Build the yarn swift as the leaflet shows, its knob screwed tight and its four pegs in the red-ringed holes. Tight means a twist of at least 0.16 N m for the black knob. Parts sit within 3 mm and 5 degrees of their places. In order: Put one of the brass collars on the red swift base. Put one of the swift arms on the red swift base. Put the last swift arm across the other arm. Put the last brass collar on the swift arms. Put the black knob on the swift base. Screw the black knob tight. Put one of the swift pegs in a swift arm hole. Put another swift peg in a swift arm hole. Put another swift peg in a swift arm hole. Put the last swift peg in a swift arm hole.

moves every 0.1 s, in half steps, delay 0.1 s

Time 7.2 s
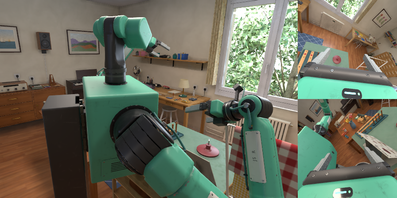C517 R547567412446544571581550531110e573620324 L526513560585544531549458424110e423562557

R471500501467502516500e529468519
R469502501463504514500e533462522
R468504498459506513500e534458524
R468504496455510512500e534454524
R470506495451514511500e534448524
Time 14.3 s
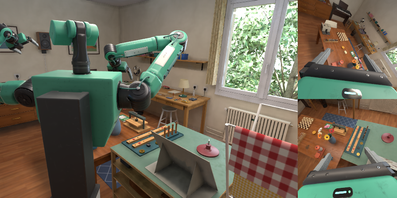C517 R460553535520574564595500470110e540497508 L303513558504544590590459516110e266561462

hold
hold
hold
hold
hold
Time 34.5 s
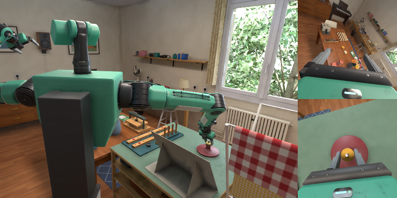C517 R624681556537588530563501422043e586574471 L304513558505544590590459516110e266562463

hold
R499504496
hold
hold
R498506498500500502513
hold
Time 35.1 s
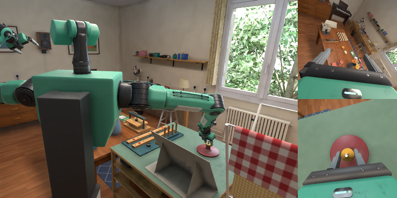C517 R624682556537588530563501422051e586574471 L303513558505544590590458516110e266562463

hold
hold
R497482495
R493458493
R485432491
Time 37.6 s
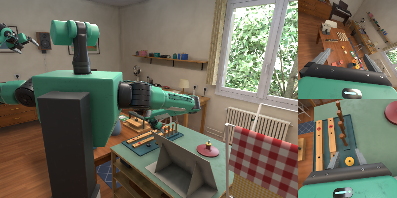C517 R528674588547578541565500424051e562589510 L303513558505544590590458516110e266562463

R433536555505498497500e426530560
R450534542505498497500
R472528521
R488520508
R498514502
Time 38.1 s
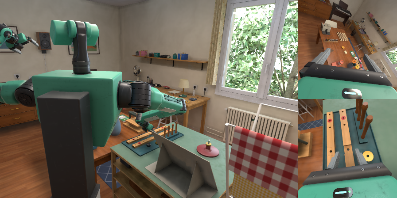C517 R516683598549576543566500425051e548595520 L303514558505544590590458516110e266562463

R500508500
hold
hold
hold
hold
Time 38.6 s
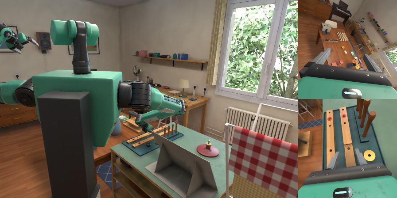C517 R515684598549576543566500425051e548596520 L303513558505544590590458516110e266562463

hold
R503498496
R505498497
hold
R504498499
hold
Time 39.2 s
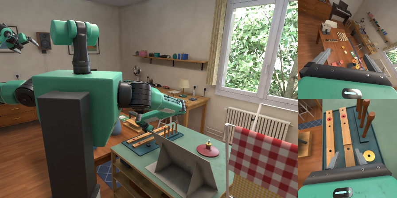C517 R516684598549576543566500425051e548596520 L303513558505544590590458516110e266562463

hold
R501520496
R501542496
R503546496
R503538496
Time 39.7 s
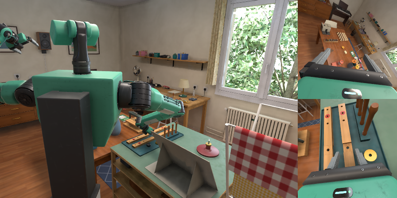C517 R516691598549576543566500425051e546600519 L303513558505544590590458516110e266562463

R501526496
R500514498
R502504498
hold
R502500498500500500460
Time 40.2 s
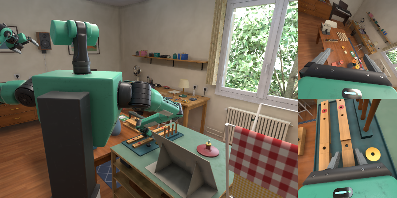C517 R516695598549576543566500425051e544602519 L303513558505544590590458516110e266562463

R502500498500500500460
R500498498500500500460
R500498498500500500490
R502494498500500500490
R502474498500500500490
R504448499e518470503
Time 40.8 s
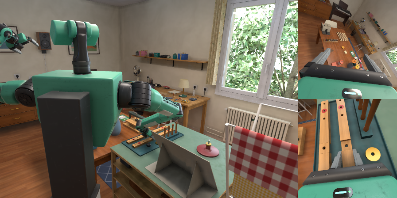C517 R516695598549576543566500425035e545601519 L303514558505544590590458516110e266562463

R509422497e530456501
R513404496e537450497
R525398498e543448489
R539400499e544446484
R559412500e547448476
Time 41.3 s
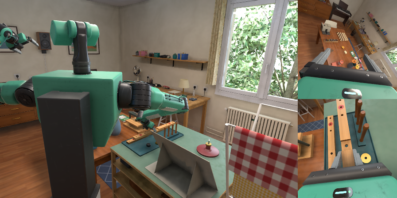C517 R520671598548576543566500425035e556587517 L303513558505544590590458516110e266562463

R575428499
R589450500
R601468502
R606488499
R607498495502502498500e531484463
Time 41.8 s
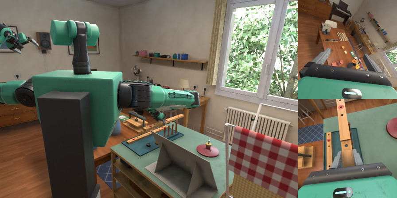C517 R543657598548576543566500425035e569579505 L303513558505544590590458516110e266562463

R604502486502510498500
R604500478500518500500
R601500470500526500500
R598500463502534500500
R596502454500536498500e511494484
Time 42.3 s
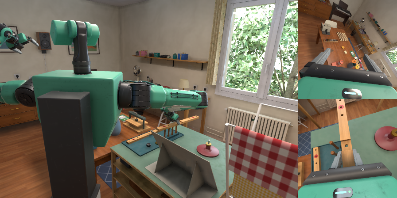C517 R572658593554576535553501415035e576577496 L303513558505544590590458516110e266562463

R593500448500536498500
R590500441500536500500
R589502433500536500500
R585504432500534498500
R583508432500534500500
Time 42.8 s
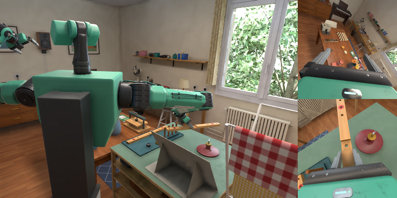C517 R597659577563576514521501402035e580575488 L304513558505544590590458516110e266562463

R574514438500532500500
R560516448500526498500
R541518465500516498500
R522516482500508500500
R508512491500504500500
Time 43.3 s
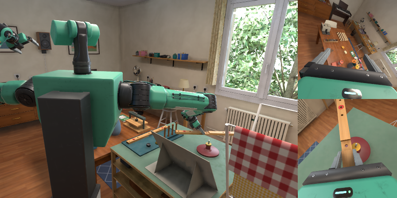C517 R614664564565576499497501400035e581577484 L304513558505544590590459516110e266562463

R501506494
R498500498
hold
hold
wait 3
R496496499e499496508
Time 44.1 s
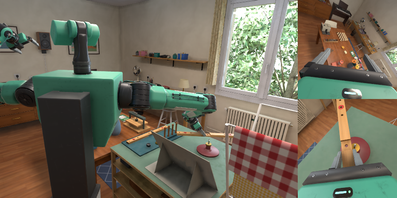C517 R615666563565576498496501400035e581577484 L304513558505544590590459516110e266562463

Re499496508
hold
hold
R502498486
R502498476
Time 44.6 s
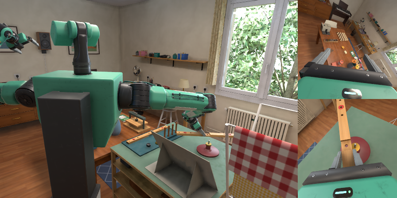C517 R614666563565576498496501400035e582576484 L304513558505544590590459516110e266562462

R503498470
R504498468
R505500472
R502504480
R500506488
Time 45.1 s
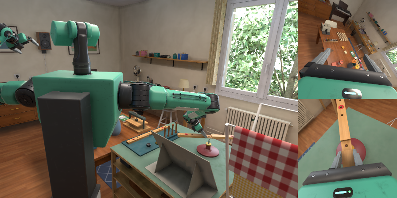C517 R615666556565576498496501400035e584575478 L304513558505544590590459516110e266562462

R499506494
R500508498
R500510498
R498520498
R498530498
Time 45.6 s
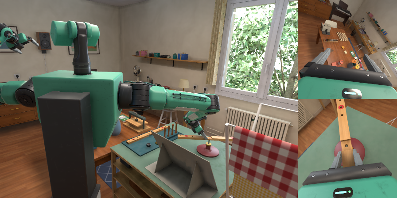C517 R616670555565576498496501400035e583577479 L304513558505544590590459516110e266561462

R498534498
R496534497
R496526497
R496516497
hold
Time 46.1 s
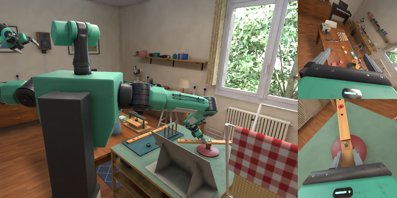C517 R616678555565576498496501400035e581581482 L304513558505544590590459516110e266562462

hold
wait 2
R496502497
R496504497
hold
hold
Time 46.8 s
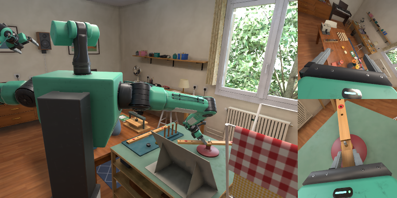C517 R616679555565576498496501400035e581581483 L303513558505544590590458516110e266561462

hold
R496506497500500502518
hold
hold
hold
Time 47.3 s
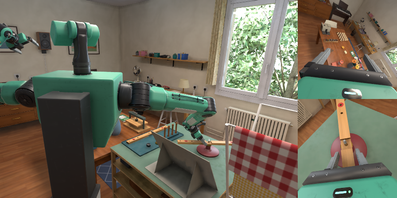C517 R615680555565576498496501400053e581582483 L304513558505544590590459516110e266561462

R494486497
R482466499
R459454503500496500500e507474495
R429452510502492502500
R410460514501488504497
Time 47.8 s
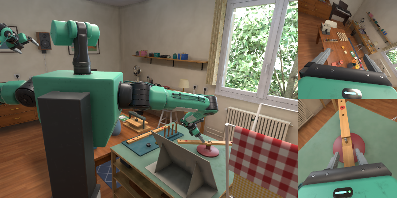C517 R606671556564577500499501400053e583577481 L304513558504544590590458516110e266562462

R399474516499486504500
R395484520499484504500
R395494520499482506500
R397500520499482506500e486506530
R396502524499480506500e481510539
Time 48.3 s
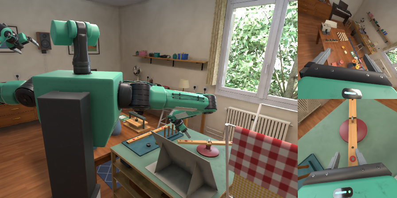C517 R577668562560580510515501401050e581578485 L303513558504544590590458516110e266562463

R397502528499480506500e475514546
R397504532499480506500
R399504539499480506500
R403504543499480506500
R408504550497482506500
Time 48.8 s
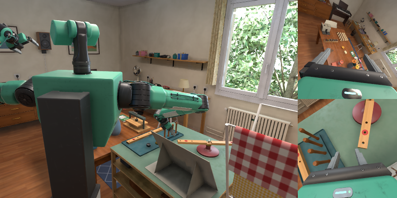C517 R549669573553583520534501406050e573582498 L303513558505544590590458516110e266562463

R409502555497482506500e452514564
R412502561499480504500e450510562
R415502566499480504500e447512559
R419504567497480506500e443512559
R422504569497480506500
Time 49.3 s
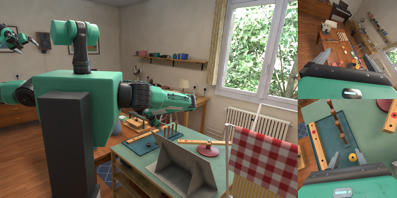C517 R525671591545586526551500414050e559586515 L303513558505544590590458516110e266562463

R424510572499482506500
R424518572499482504500
R432528563499482504500
R444538551499486504500
R461542534500490502500
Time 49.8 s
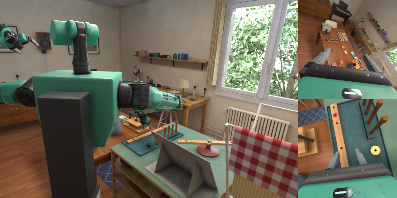C517 R505678609537588531564500423050e540592527 L303514558505544590590458516110e266562463

R481536515
R497524504
R502514498
R500508498500500502500
hold
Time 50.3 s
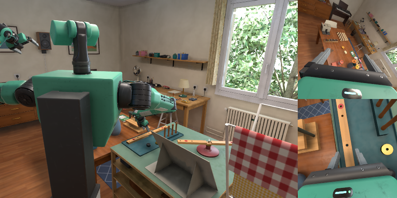C517 R502684612536588531565500424050e535596529 L303513558505544590590458516110e266562463

hold
hold
hold
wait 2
R505498497
hold
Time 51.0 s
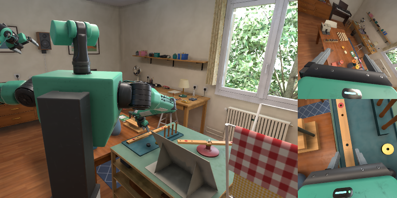C517 R503684612535588531565501424050e535596529 L303513558505544590590458516110e266562463

hold
hold
R503520496
R501540496
R501544496
R502538498
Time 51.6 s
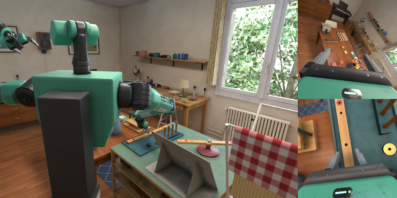C517 R503690611535588531565500424050e532599528 L303513558505544590590458516110e266562463

R502526498
R500514498
hold
hold
R500498498500500500460
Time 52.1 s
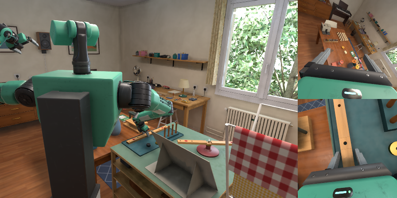C517 R503696611535588531565500424050e530602528 L303513558505544590590458516110e266562463

R502498498500500500460
R502498498500500500460
R502498498500500500490
R502494498500500500490
R503474496502500500490e509480506
R505450497e522468504
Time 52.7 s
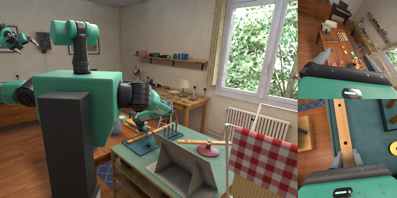C517 R503695611535588531565500424035e531600528 L303514558505544590590458516110e266562463

R514424492500496500500
R525408484498492500500
R543406477500488500500
R556416470500482500500
R570432462500478500500
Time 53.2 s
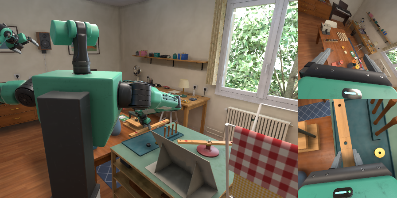C517 R509673608533588534571501430035e549587523 L303513558505544590590458516110e266562463

R579444457500476500500
R585456455500474500500e579456435
R587466455500472498500
R588474453500472498500
R589480449500472500500
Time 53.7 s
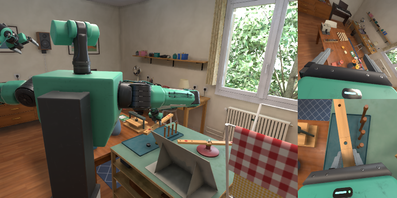C517 R531661596523588541587500451035e572576502 L303513558505544590590458516110e266562463

R590486449500472500500
R590492449500472500500
R590496451500472500500
R590496449500472500500e532474424
R590498449500472500500e527472428
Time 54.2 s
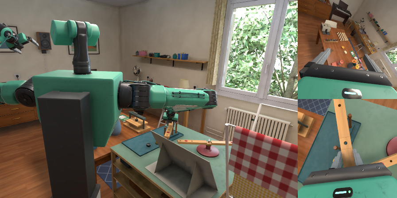C517 R556658582510588546597500477035e585569479 L304513558505544590590458516110e266562463

R590500451502474498500
R590502449502482498500
R591502447500490500500
R593502448
R592504450
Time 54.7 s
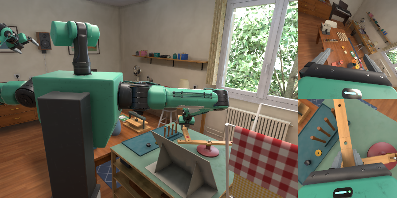C517 R582659569502588547600501495035e589565461 L304513558505544590590459516110e266561462

R590504449
R590506449
R592506450
R590510449
R582512454
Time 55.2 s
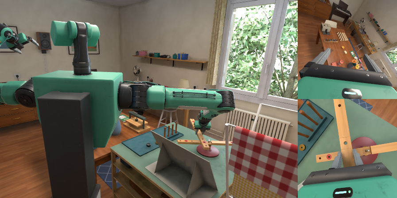C517 R607661555502588548600500495035e590563452 L304513558505544590590459516110e266561462

R570514462
R548514472
R528512483
R512508490
R505504495
